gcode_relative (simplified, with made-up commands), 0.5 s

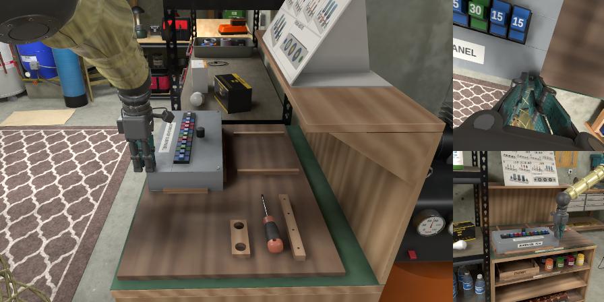R 602 -99 97, 0 0 -100, -45 -90 0, 13. Camera 472 -843 558, 38 77 -50, 90 -44 1

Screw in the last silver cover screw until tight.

G91 G1 X1.8 Y2.1 Z0.5 A-0.2 B-0.1 C-9.6 S0.0
